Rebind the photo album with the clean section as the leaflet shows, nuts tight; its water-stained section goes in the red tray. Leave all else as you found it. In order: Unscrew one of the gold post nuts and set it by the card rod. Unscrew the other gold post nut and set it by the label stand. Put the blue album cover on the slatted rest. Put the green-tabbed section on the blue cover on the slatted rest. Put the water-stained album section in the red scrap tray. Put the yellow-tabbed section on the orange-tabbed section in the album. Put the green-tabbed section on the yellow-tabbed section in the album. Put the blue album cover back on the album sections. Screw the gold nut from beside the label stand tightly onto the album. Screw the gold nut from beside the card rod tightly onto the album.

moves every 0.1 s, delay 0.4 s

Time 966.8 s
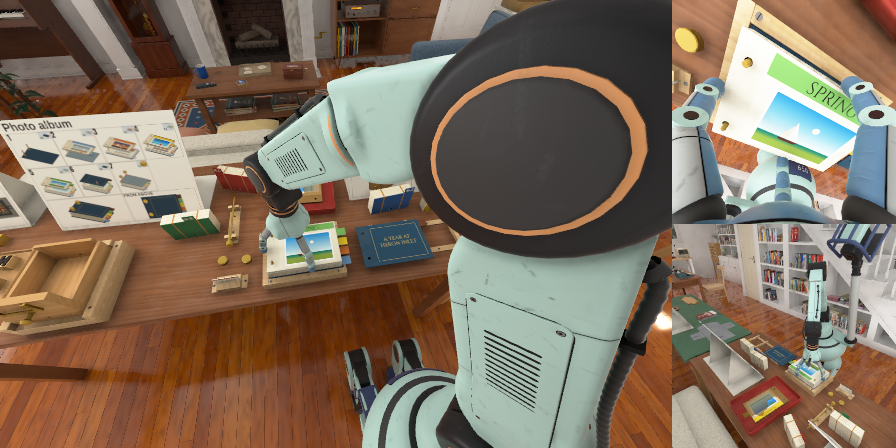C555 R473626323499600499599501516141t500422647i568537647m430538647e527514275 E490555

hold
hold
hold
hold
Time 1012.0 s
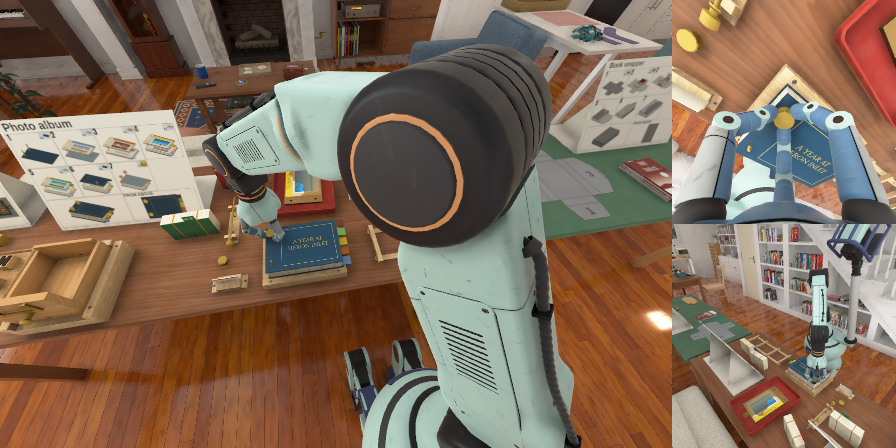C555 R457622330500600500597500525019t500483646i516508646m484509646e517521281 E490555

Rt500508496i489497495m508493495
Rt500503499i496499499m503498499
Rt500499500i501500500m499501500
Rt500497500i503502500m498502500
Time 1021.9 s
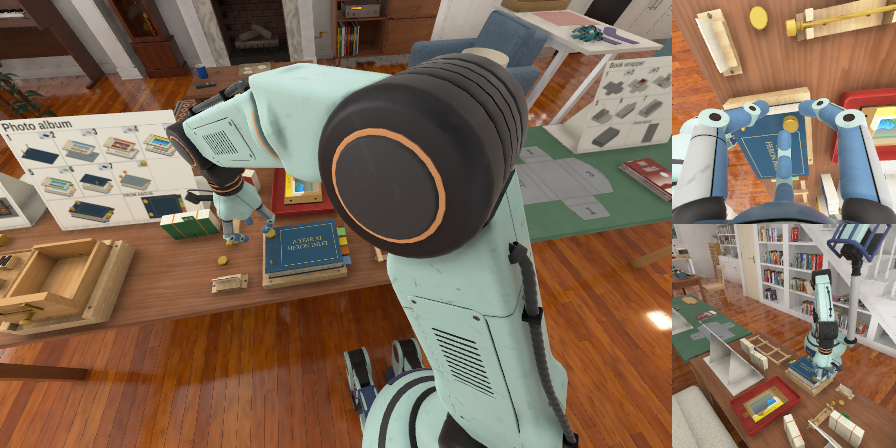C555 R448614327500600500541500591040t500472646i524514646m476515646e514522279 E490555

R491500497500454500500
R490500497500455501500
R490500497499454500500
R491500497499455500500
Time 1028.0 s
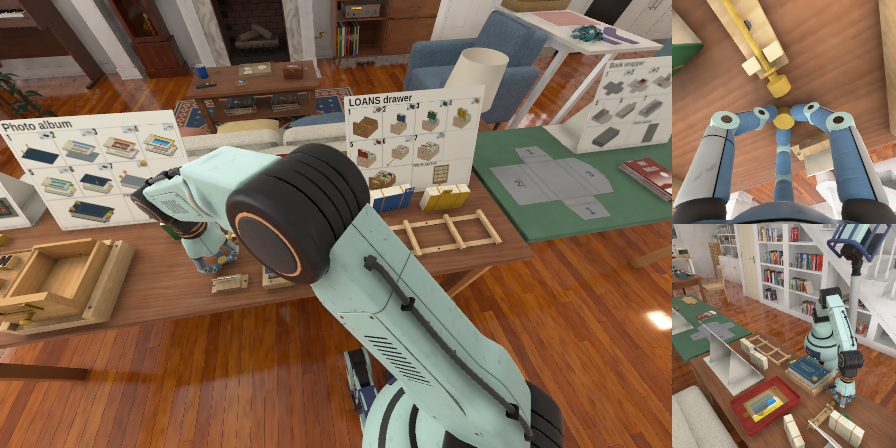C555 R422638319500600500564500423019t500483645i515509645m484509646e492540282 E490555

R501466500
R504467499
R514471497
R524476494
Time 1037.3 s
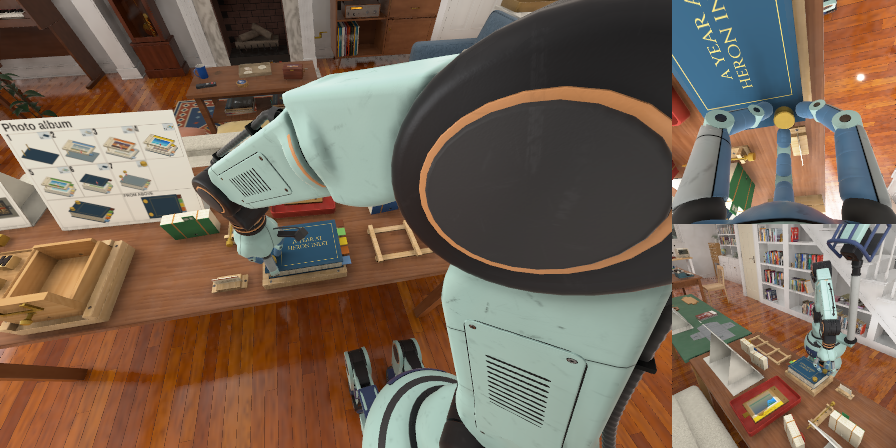C555 R460622311500600500458500409032t500476646i521512646m479512647e523514271 E490555

R500500500500467500500
Rt500505500i496498500m505497500
R500500500500498500500t500505500i496498500m504498500
Rt500505500i496498500m500501500
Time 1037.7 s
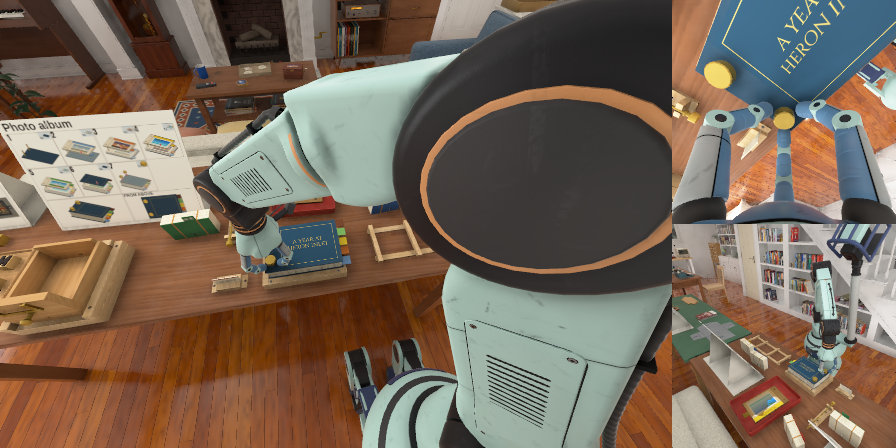C555 R460622311500600500543500410032t500476646i521512646m479512647e523514271 E490555

Rt500499500i499499500
Rt500504498i495497498m507496497
Rt500507496i491495495m512493494
R500500500500504500500t500506498i495497497m508495497
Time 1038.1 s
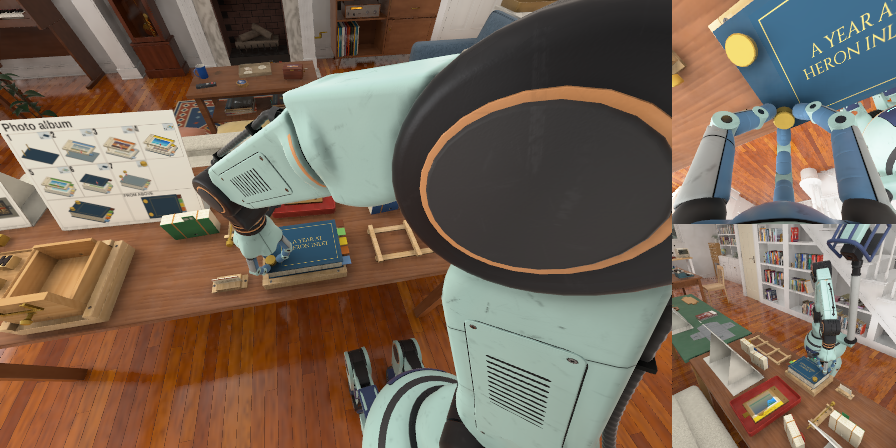C555 R460622311500600500567500426023t500482647i517510646m483509647e523514271 E490555

R500500500500525500500t500506497i494496496m508495496
R500500500500547500500t500507497i492496496m509494496
R500500500500557500500t500508496i490495495m510493495
R500499500500560500500t500509496i489495495m511492494
R500499500500560499500t500510495i487494494m512491493
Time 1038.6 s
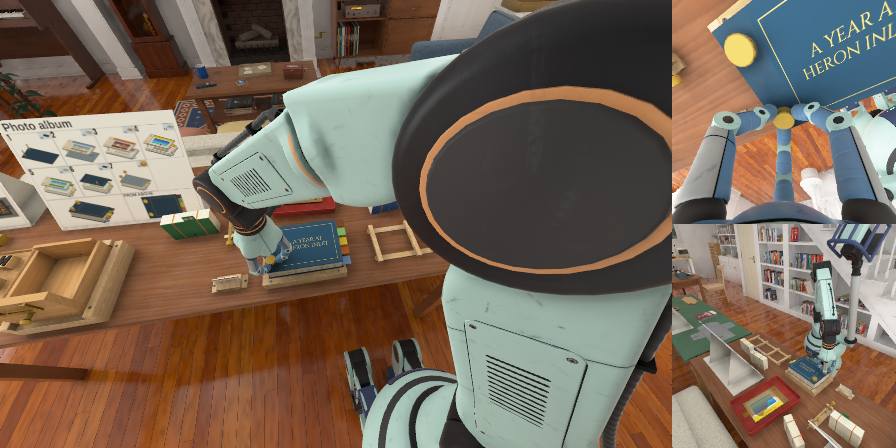C555 R460622310500600500566500425020t500483647i516509646m484509646e523514271 E490555

R500499500500560499500t500511495m513491493
R500499500501560500500
R500499500501559500500
R500499500500560500500i487494493
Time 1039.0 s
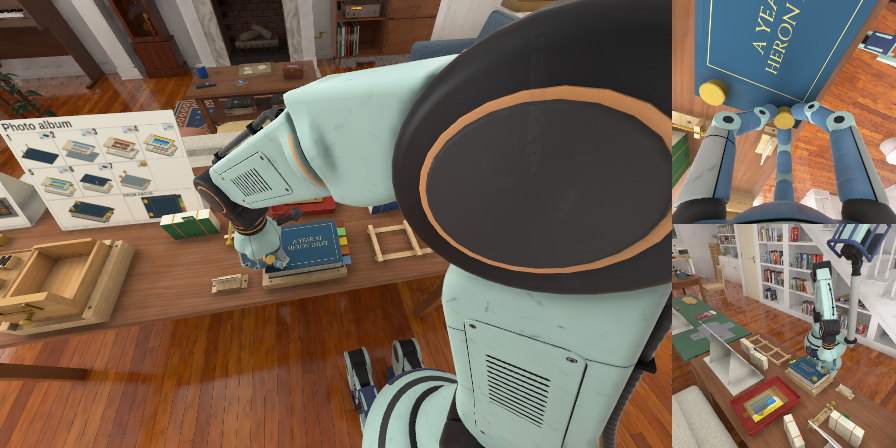C555 R460622310500600500494500400020t500483646i516509646m485509646e523514271 E490555

R500499500500560500500
R500499500500559499500
R500499500500559499500
R500499500500559500500
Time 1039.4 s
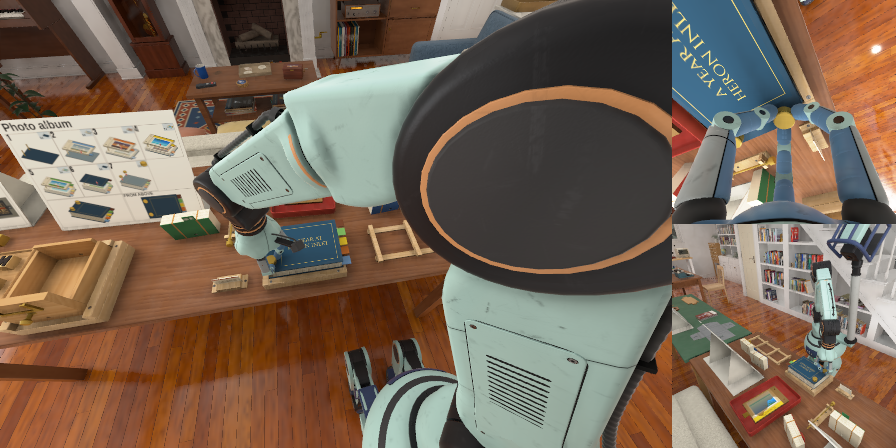C555 R460622311500600500418500443019t500483646i516509646m485509646e523514271 E490555

R500499500501559500500m512491494
R500499500501559500500
R500499500500559500500
R500499500500559500500
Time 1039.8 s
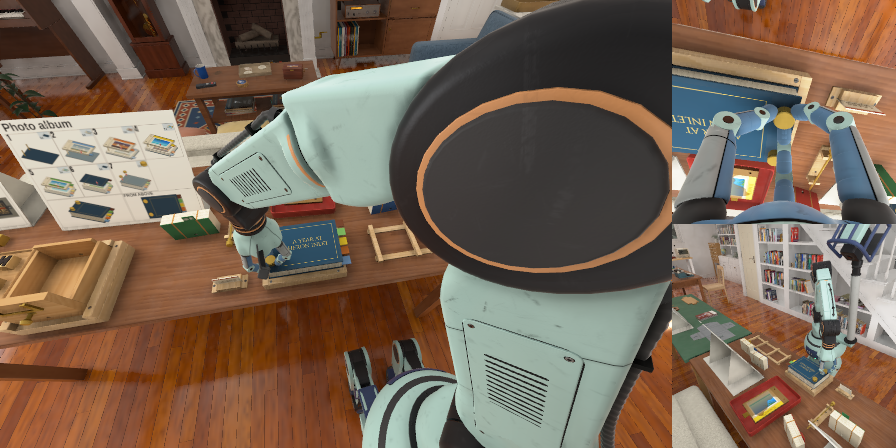C555 R460622311500600500404500529019t500483646i515509646m485509646e523514271 E490555

R500499500500560500500
R500499500501559500500
R500499500501559500500
R500499500500558500500
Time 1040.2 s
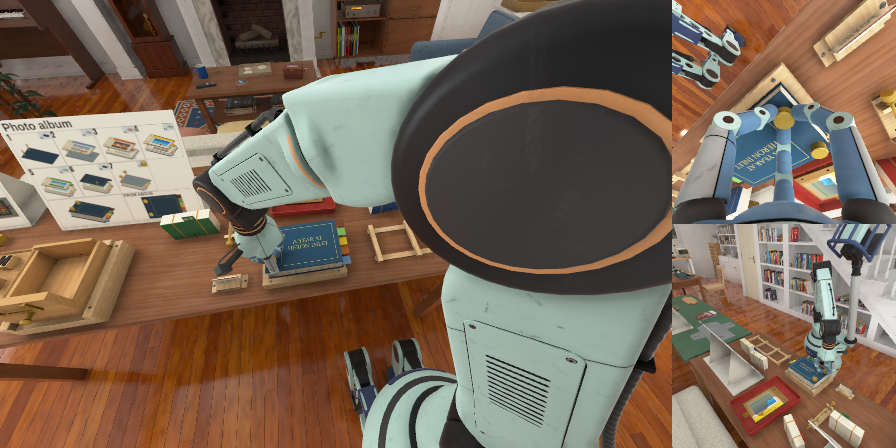C555 R460622310500600500461500592019t500483646i515509646m485509646e523514271 E490555

R500500501500559500500
R500499501501559500500
R500499500501555500500
R500499500500534500500
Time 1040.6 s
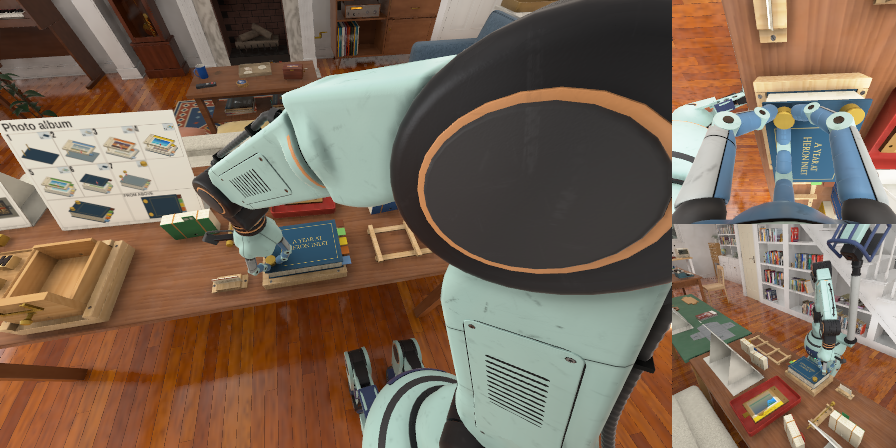C555 R460622310500600500548500588019t500483646i515509646m485509647e523514271 E490555

R500499500500513500500
Rt500509496i491494496m511492494
Rt500508496i493496496m509493495
hold
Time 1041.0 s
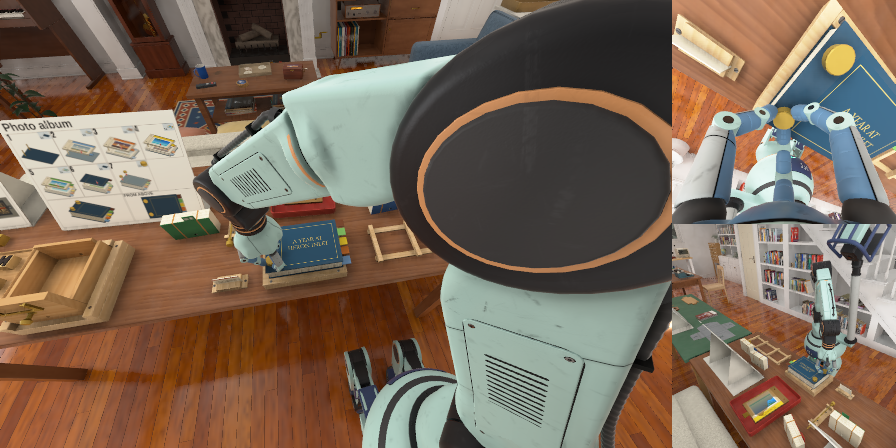C555 R460622311500600500598500520019t500483646i515509646m484508647e523514271 E490555

hold
Ri492495496
R500499501
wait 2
Rt500506497i494496497m508495496
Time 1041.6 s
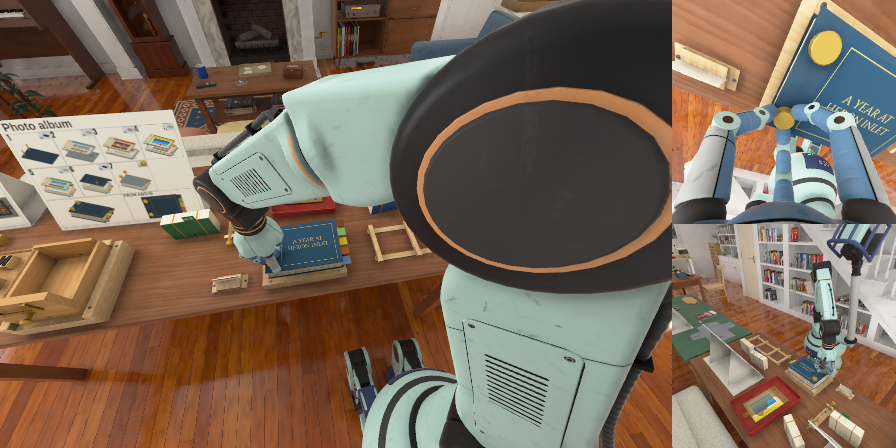C555 R460622311500600500600500509020t500483646i515509646m484508647e523514271 E490555

Rt500502499i498499499m503498499
Rt500499500i501501500m499501500
Rt500497500i503502500m497502500
R500499500t500496500i504502500m496502500
hold
Rt500497500i501501500m498501500
Ri501500501m499501500
R500500500500496500500
R500500500500475500500t500499500i501500501
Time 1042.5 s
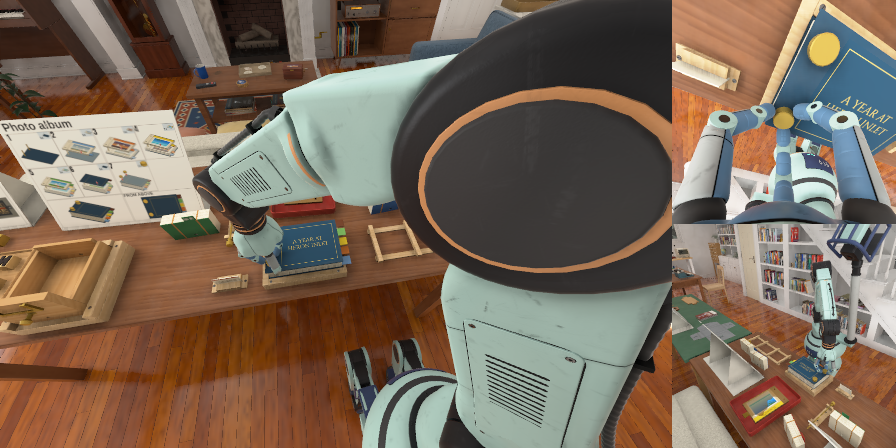C555 R460622311500600500600500509027t500479647i518511646m481510647e523514271 E490555

R500500500500453500500
R500500500500443500500i501500500
R500500500499441500500
R500500500499441500500
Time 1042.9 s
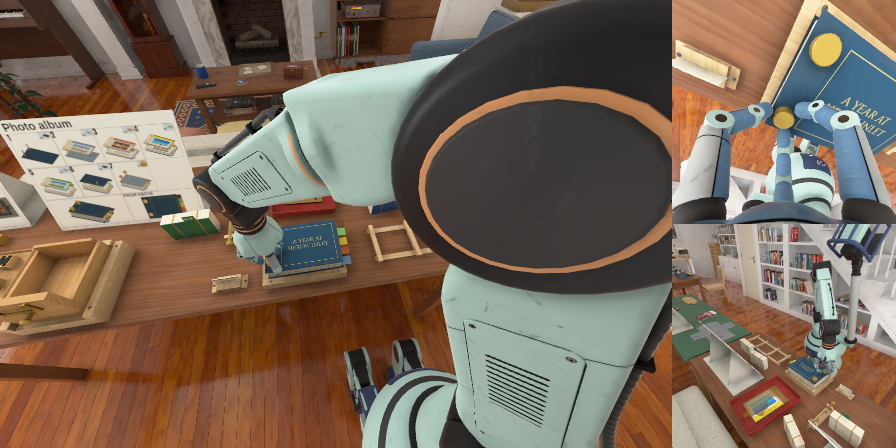C555 R460622311500600500599500516031t500477646i520512647m479511647e523514271 E490555

R500500500499441501500
R500500500499440501500
R500500500500440500500
R500500500500440500500
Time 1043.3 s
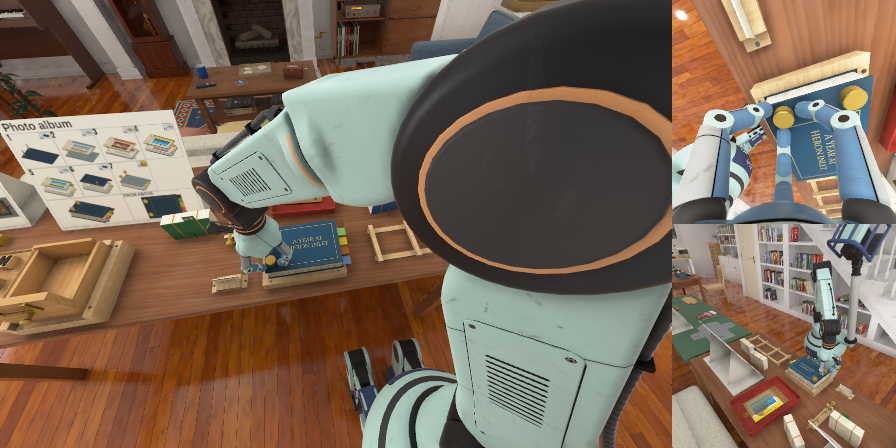C555 R460622311500600500553500585032t500476647i521512647m479511647e523514271 E490555

R500500500500440500500
R500500500499441500500
R500500500499440500500
R500500500500440500500
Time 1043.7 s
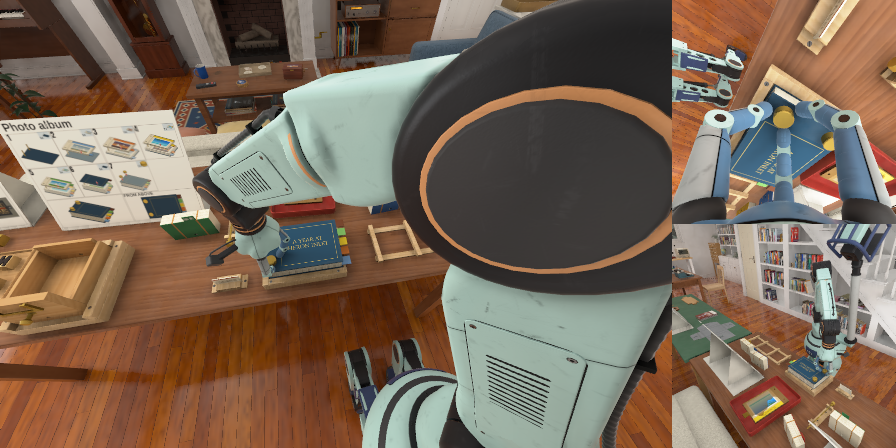C555 R460622310500600500467500594032t500476647i521512647m479511647e523514271 E490555

R500500500500441500500
R500500500499440500500
R500500500499442500500
R500500500500441500500
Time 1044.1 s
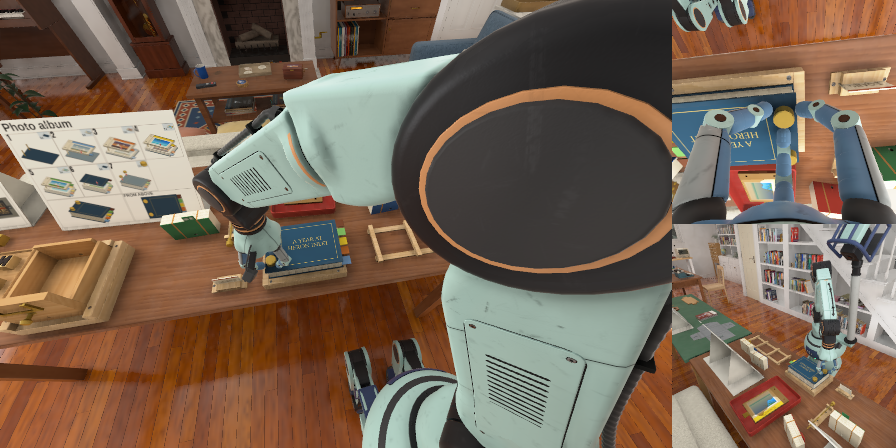C555 R460622311500600500406500534032t500476647i521512647m479511647e523514271 E490555

R500500500500442501500
R500500500500440500500
R500500500500440500500
R500500500499440500500
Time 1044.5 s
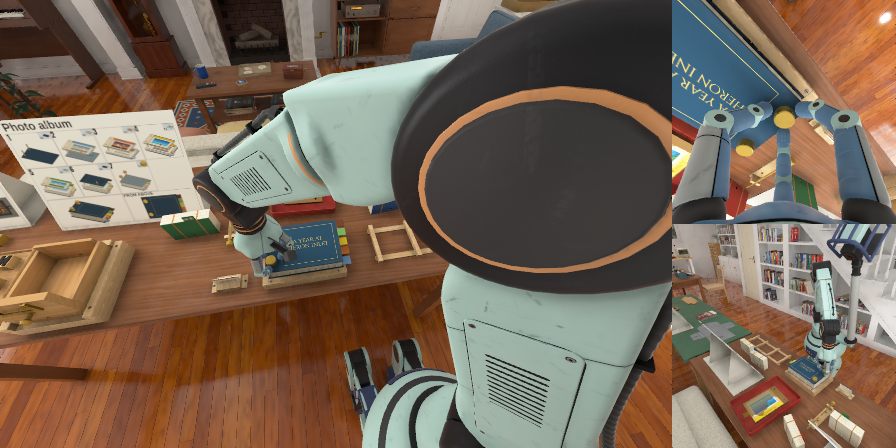C555 R460622311500600500415500448032t500476647i521512647m479511647e523514271 E490555

R500500500499442500500
R500500500500440500500
R500500500500445501500t500505500i495498500m506497500
R500500500500465501500
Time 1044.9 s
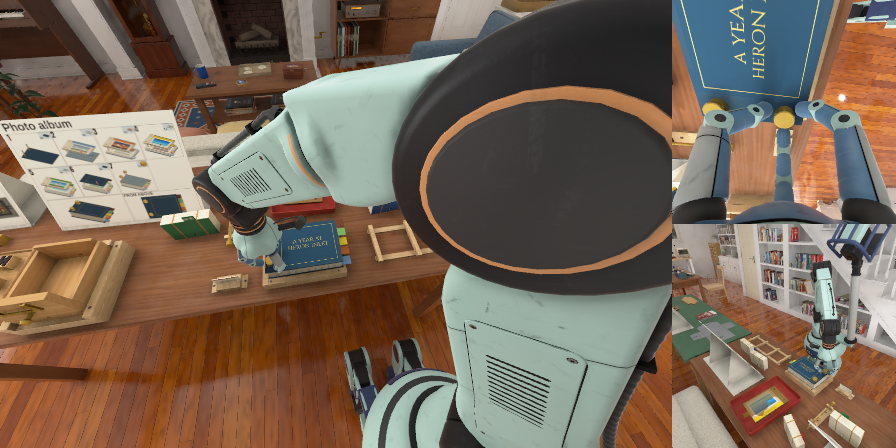C555 R460622311500600500487500401032t500476647i521512647m479511647e523514271 E490555

R500500500500488500500t500505500i495498500
Rt500505500i495497500
Rt500505500i495497500m501500499
Rt500501499i497498498m505498498
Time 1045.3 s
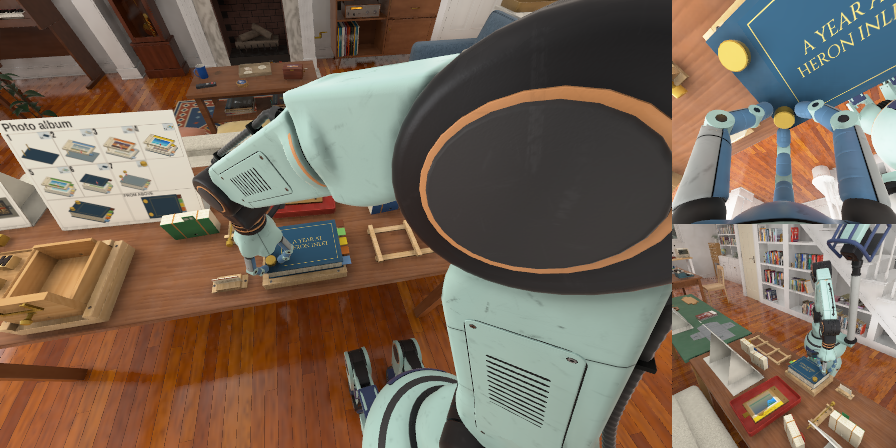C555 R460622311500600500564500423028t500478647i519511647m481510647e523514271 E490555

Rt500505497i492495495m510495495
Rt500507496i490494494m513493494
R500500500500504500500
R500500501500525500500m511494495
R500500501500547500500
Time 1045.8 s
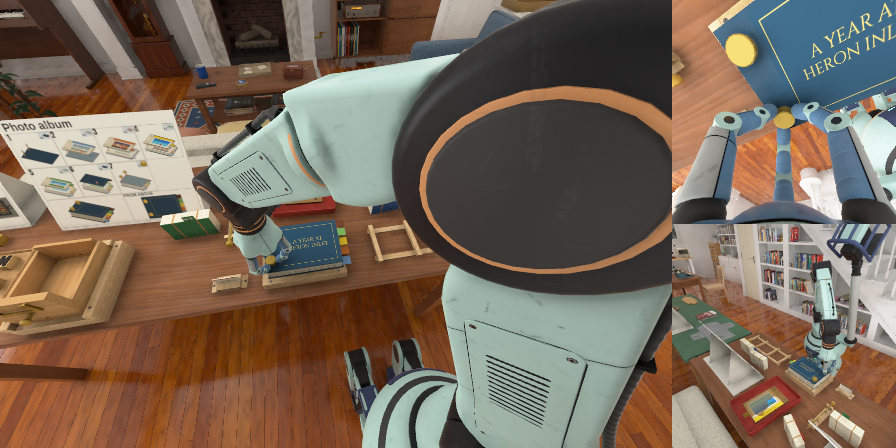C555 R460622311500600500567500426021t500482647i516509648m483509647e523514271 E490555

R500499500501557500500t500507497i489495495
R500499500501558500500t500508497i487494494m512492494
R500500500500559500500t500509496i486493493m513492493
R500500500500560500500t500510496i485493492m514492493
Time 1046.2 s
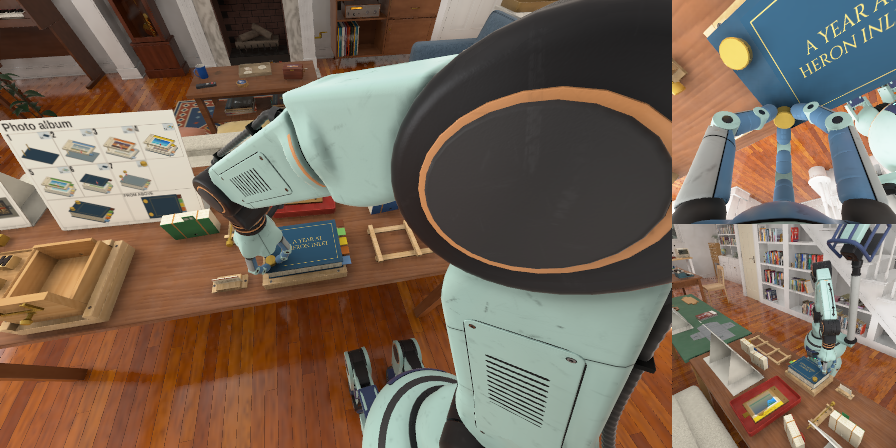C555 R460622311500600500554500416019t500483646i516508647m485509647e523514271 E490555

R500499500500561499500t500510495
R500499500500560499500
R500500500500559500500
R500499500500559500500
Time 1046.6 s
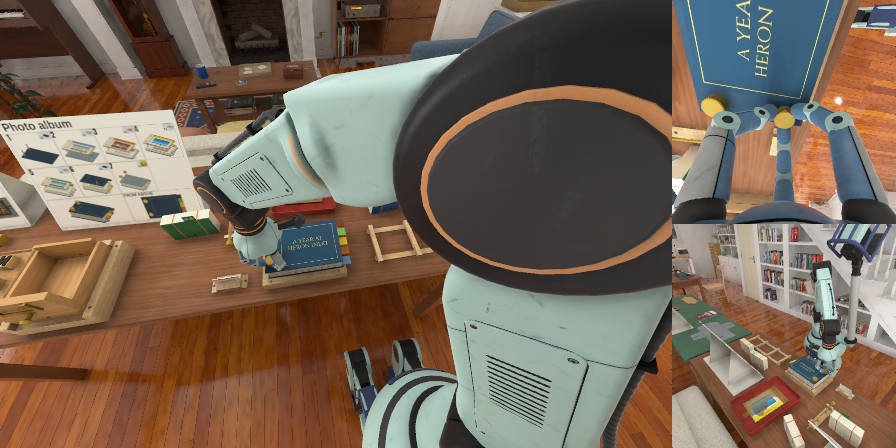C555 R460622311500600500472500404019t500483646i516508647m485508647e523514271 E490555

R500499500500559500500
R500499500501559500500
R500499500501559500500
R500499500500560500500
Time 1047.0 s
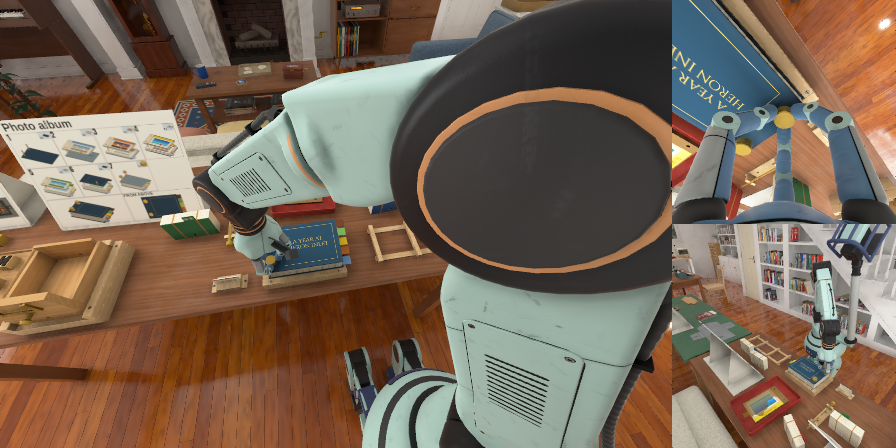C555 R460622311500600500407500462019t500483646i516508647m486508647e523514271 E490555

R500499500500559500500i484494492m513492493
R499499500500559500500
R499499500500558500500
R500499500500559500500
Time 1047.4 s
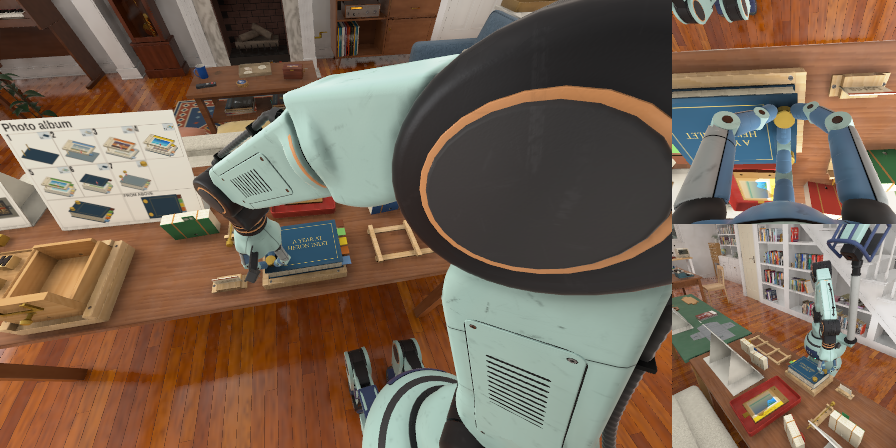C555 R460622311500600501413500549019t500483646i516508647m485508647e523514271 E490555

R500499500500561500500
R499499500501560500500
R499499500501559500500
R500499501500560500500
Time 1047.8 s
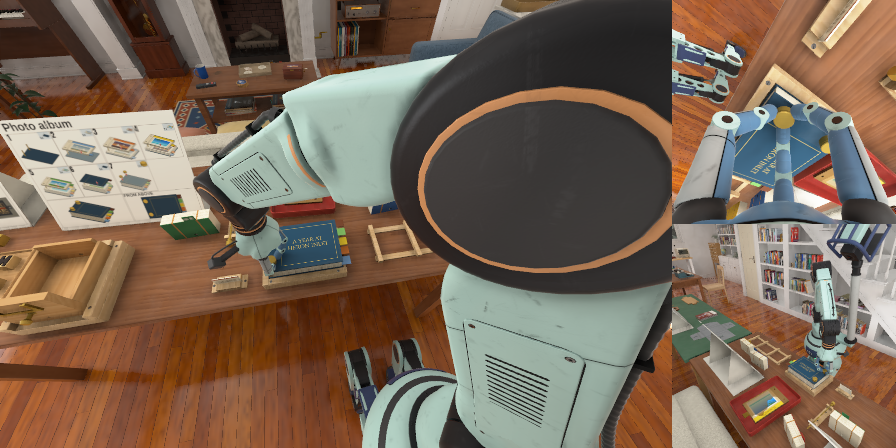C555 R460622311500600500482500598019t500482646i515508646m485507647e523514271 E490555

R500500501500560500500
R500500501501555500500
R500499500501535500500
R500499501500512500500
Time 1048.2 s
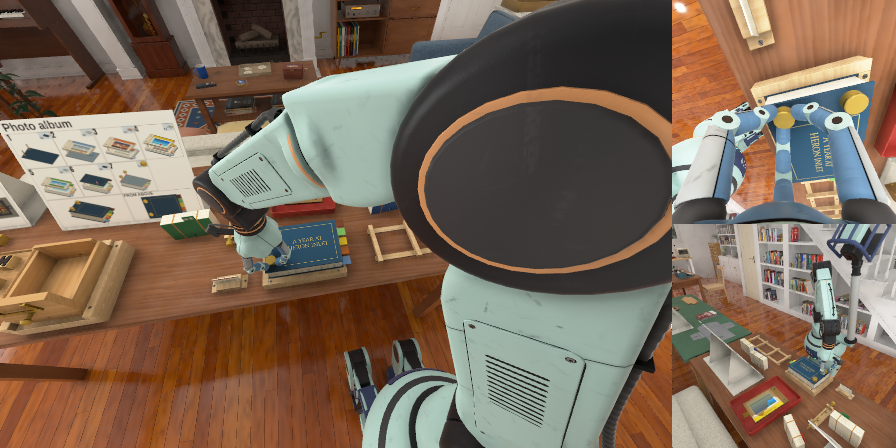C555 R460622310500600500566500575019t500483646i515509646m485508647e523514271 E490555

hold
hold
Rt500508497i489495495m511495495
Rt500503499i496498498m504498498
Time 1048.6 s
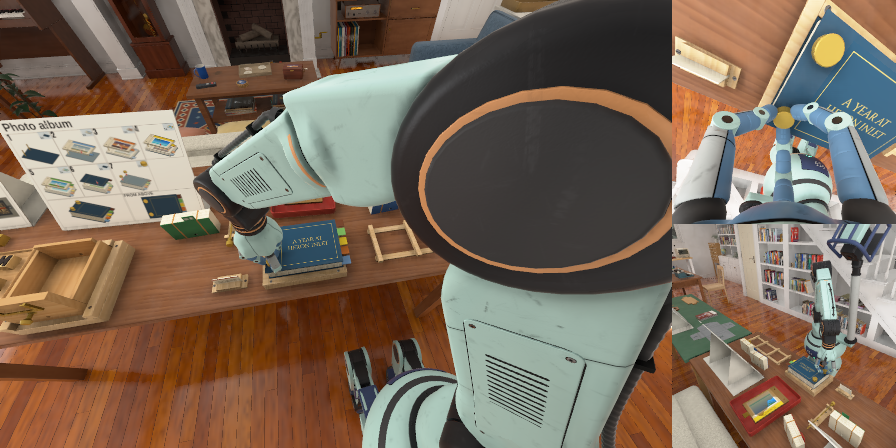C555 R460622311500600500599500511019t500483646i515509646m485508647e523514271 E490555

Rt500499500i501501500m499501500
Rt500497500i503502500m497502500
R500500500t500495500i504502500m496502500
Rt500494500i505503500m496503499
Rt500497500i504502500
Ri502501500m499502500
R500500500500496500500m500501500
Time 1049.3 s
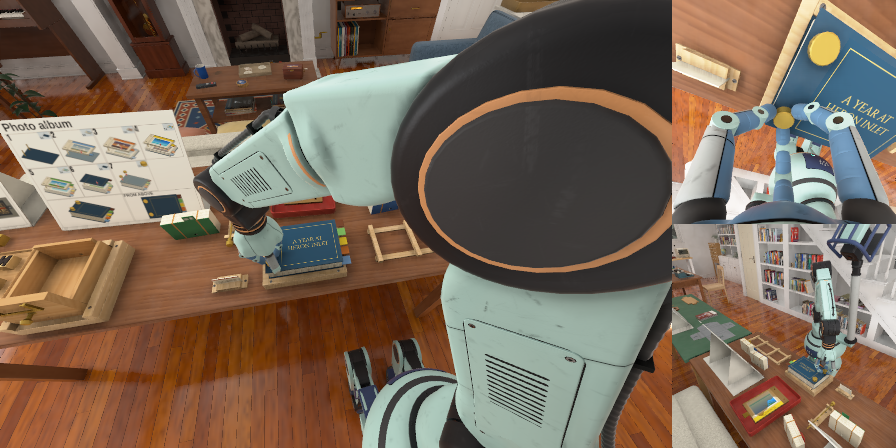C555 R460622311500600500600500509023t500481646i516510647m482509647e523514271 E490555

R500500500500475500500
R500500500500453500500
R500500500500443500500
R500500500499441500500
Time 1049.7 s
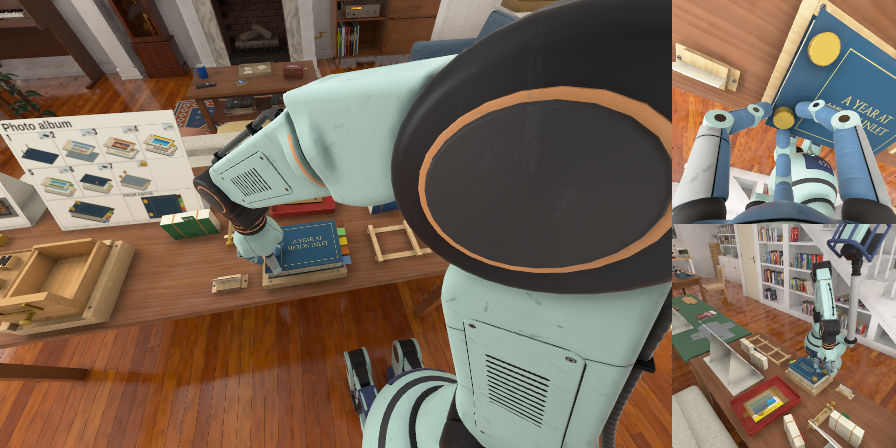C555 R460622311500600500600500509032t500476646i521512647m479511647e523514271 E490555

R500500500499441500500
R500500500500441500500
R500500500500440500500
R500500500499440500500
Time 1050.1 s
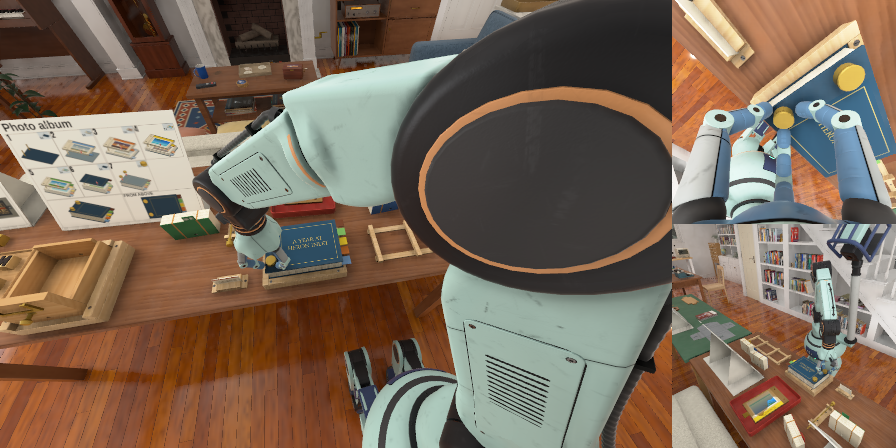C555 R460622311500600500578500563032t500476646i521512647m479512647e523514271 E490555

R500500500499441500500
R500500500499442501500
R500500500499441501500
R500500500500441500500
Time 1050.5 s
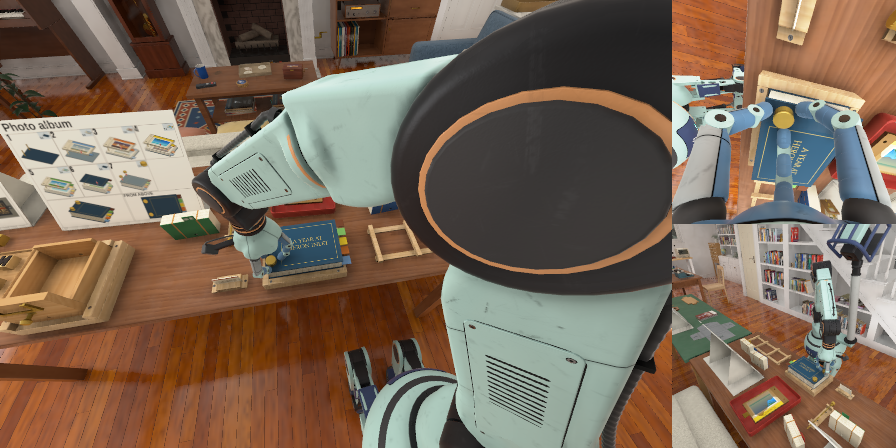C555 R460622311500600501500499600032t500476646i521512647m479512647e523514271 E490555

R500500500500440500500
R500500500500441500500
R500500500500440500500
R500500500500441500500
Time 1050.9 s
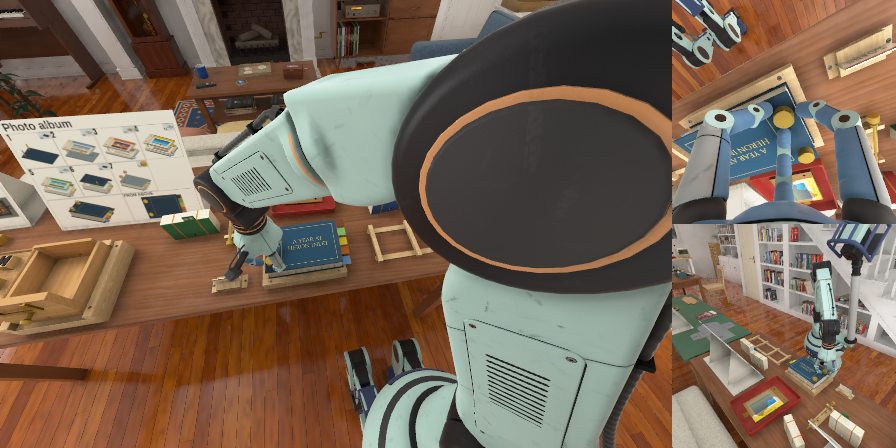C555 R460622311500600500423500563032t500476646i521512647m479512647e523514271 E490555

R500500500499440500500
R500500500499440500500
R500500500500441500500
R500500500500440500500
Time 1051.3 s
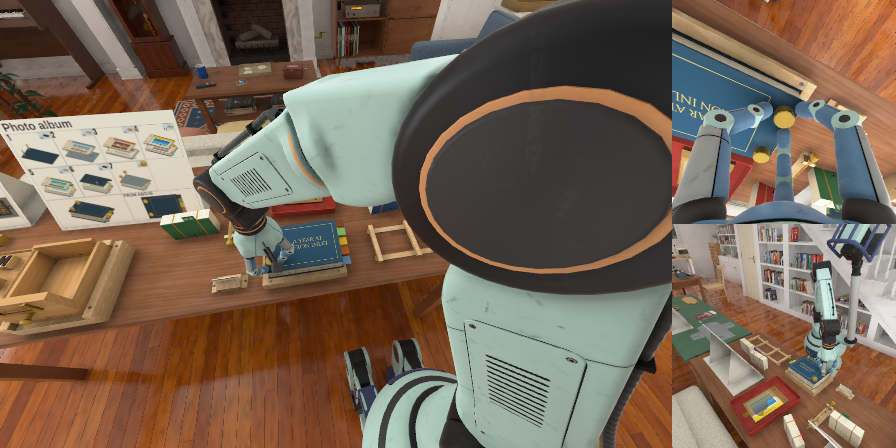C555 R460622311500600500402500479032t500476646i521512647m479512647e523514271 E490555

R500500500500441500500
R500500500500440501500
R500500500499440501500
R500500500499445500500t500505500i496497500m505498500
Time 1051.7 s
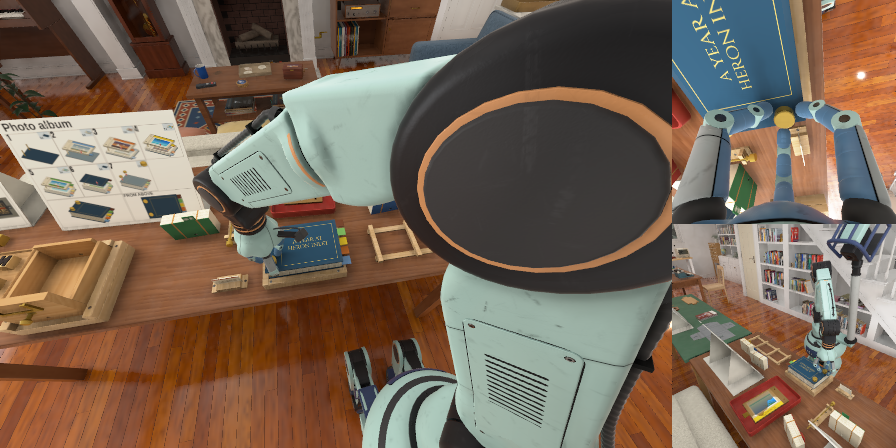C555 R460622311500600500456500410032t500476646i521512647m479512647e523514271 E490555

R500500500500466500500
Ri495497500m505497500
R500500500500498500500t500505500i495497500m505497500
Rt500502500i495497500m504497500
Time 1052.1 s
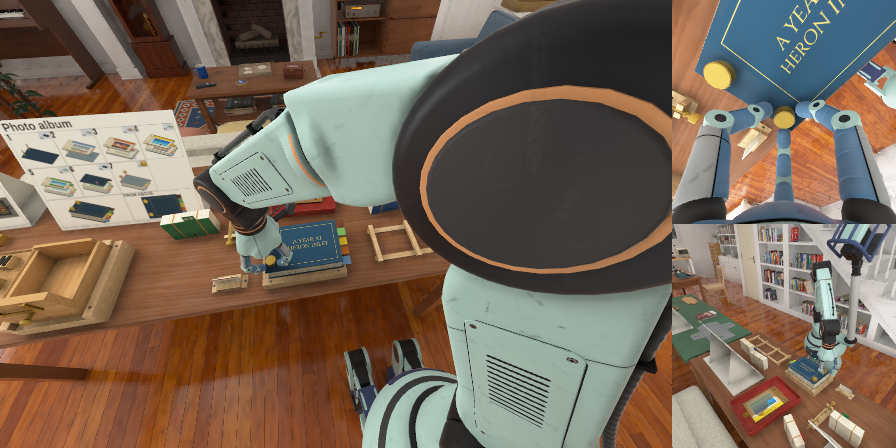C555 R460622311500600500542500409032t500476646i521512647m479512647e523514271 E490555

Rt500502499i496498498m503498498
R500500500t500506497i491495495m508495495
Rt500510495i487493492m513492492
R500500500500504500500t500511495i486492492m514492492
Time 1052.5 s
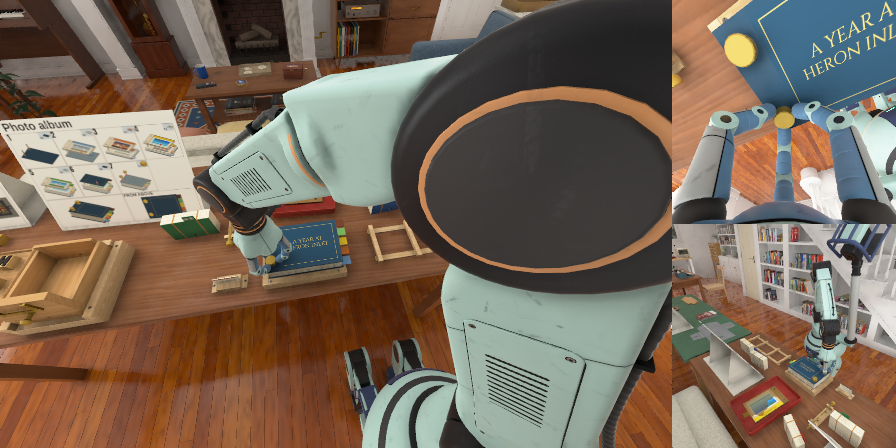C555 R460622311500600500567500426022t500481647i517509647m483510647e523514271 E490555

R500499500501525500500t500510495
R500499500501547500500m513493493
R500499500500556500500
R500499500500560500500t500509496
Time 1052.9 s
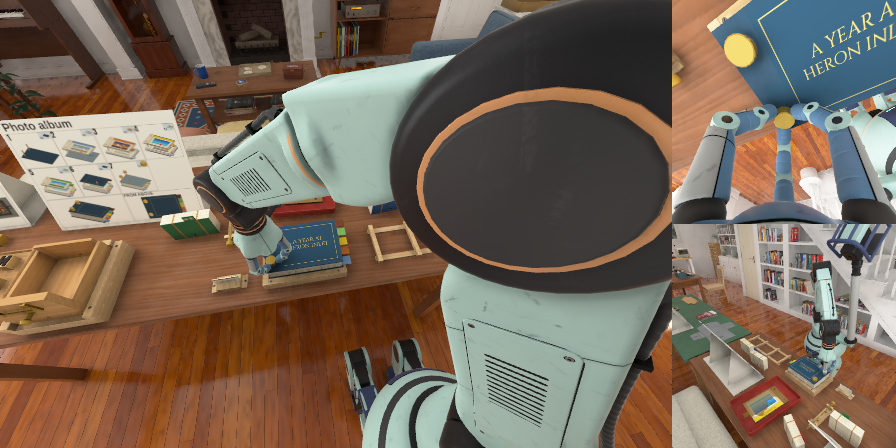C555 R460622311500600500567500426019t500482646i515509647m485509646e523514271 E490555

R500499500500559500500
R500499500500559500500
R500499500500560499500i485495493m511491494
R500499500500560499500
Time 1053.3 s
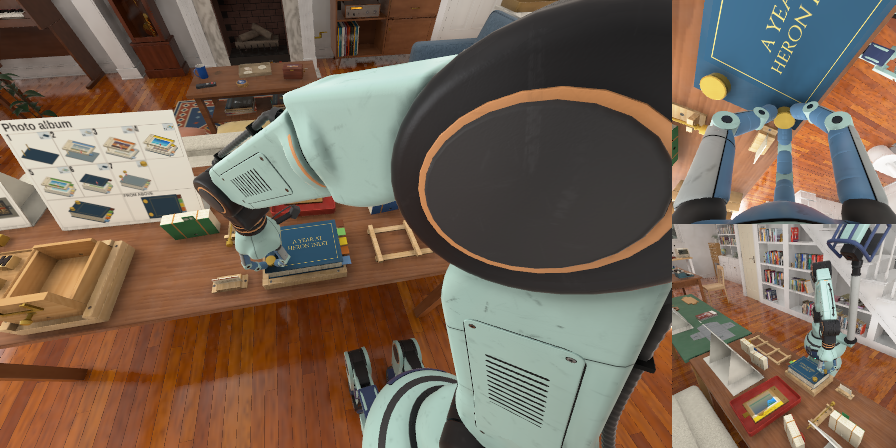C555 R460622311500600500504500400019t500483646i516508646m485510646e523514271 E490555

R500499500500559500500
R500499500501558500500
R499499500501560500500
R499499500500560500500
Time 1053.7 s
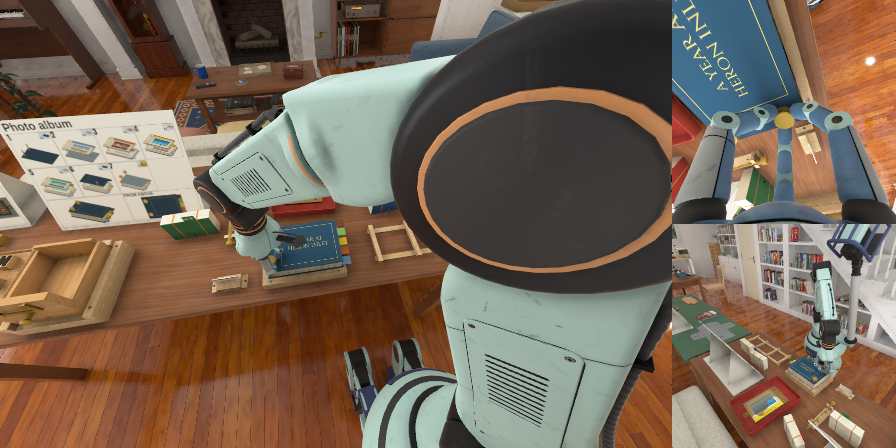C555 R460622311500600500424500435019t500483646i516508646m485509646e523514271 E490555

R500499501500560500500
R500499501500559500500
R500499501501560500500
R500499501501559500500
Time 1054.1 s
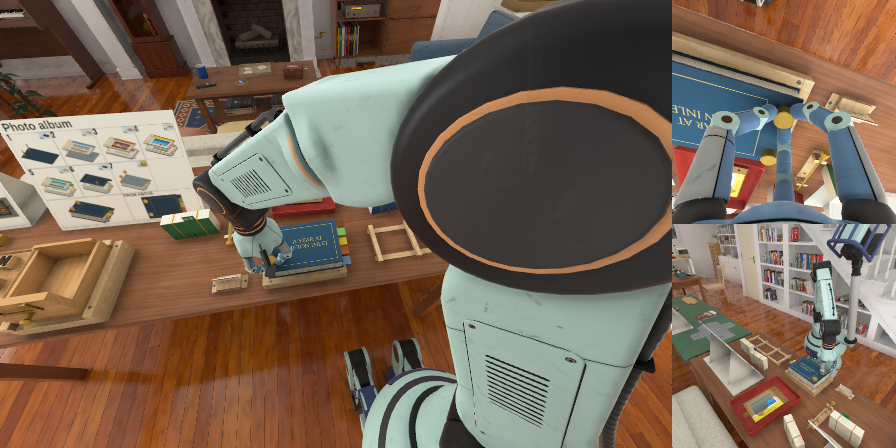C555 R460622310500600500401500517019t500482646i515508646m485509646e523514271 E490555

R500499500500559500500
R500499500500559500500
R500499501500560500500
R500499500501560500500
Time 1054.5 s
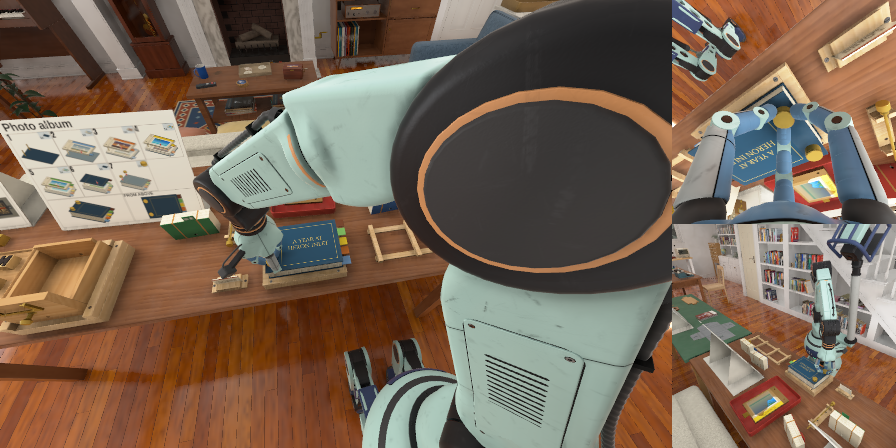C555 R460622311500600500452500588019t500482646i515508646m485508646e523514271 E490555

R500499500501559499500
R500499500500559499500
R500499500500560500500
R500499500501555500500
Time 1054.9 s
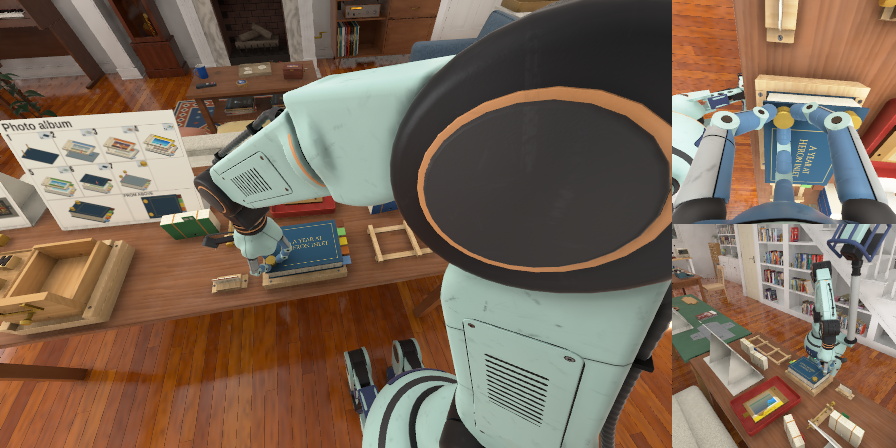C555 R460622311500600500538500593019t500482646i515508646m485508646e523514271 E490555

R500499500501536500500
hold
hold
R500499500500500500500t500509496i488495494m511491494
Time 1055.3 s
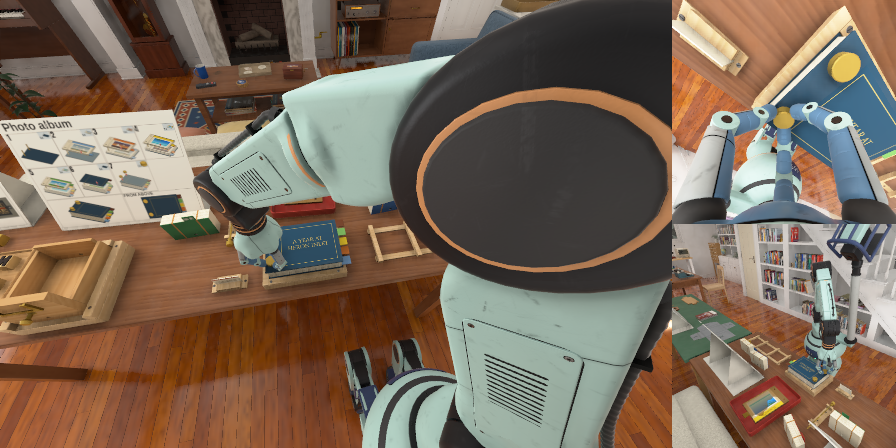C555 R460622311500600500596500530019t500482646i515508646m485509647e523514271 E490555

Rt500507497i490496495m509493495
Rt500502499i497499499m503498499
Rt500499500i501501500m499501500
Rt500497500i503502500m497502500
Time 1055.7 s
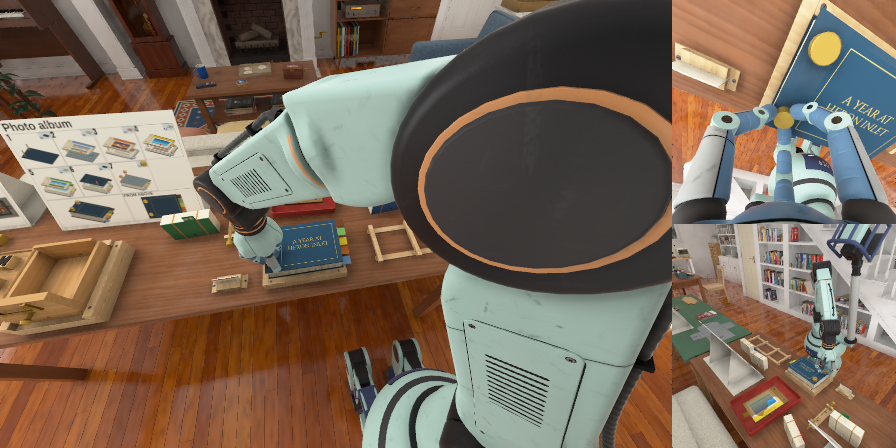C555 R460622311500600500600500509019t500482646i515508646m485509646e523514271 E490555

Rt500495500i504502500m496502500
hold
Rt500498500i503502500m497501500
hold
R500500500500496500500
